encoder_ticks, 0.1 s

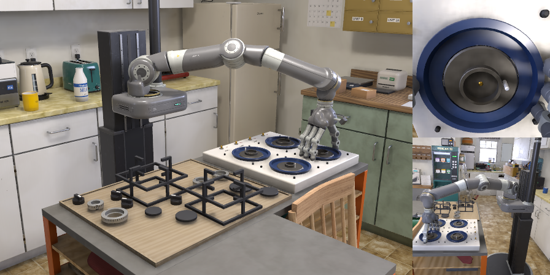R joints -42 74 -38 41 13 87 91, 723 368 62, 0 0 -100, -17 -99 0, 148, tips 0 -87 176, 30 79 179, 0 84 178, -30 77 179. Torso joints 809. Base. Camera 1625 -1164 645, -68 67 -30, 70 71 0
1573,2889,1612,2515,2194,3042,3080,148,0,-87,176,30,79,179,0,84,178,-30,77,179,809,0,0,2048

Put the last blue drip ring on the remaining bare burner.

1572,2886,1614,2524,2200,3033,3081,151,0,-89,176,30,81,179,0,86,178,-30,79,179,809,0,0,2048
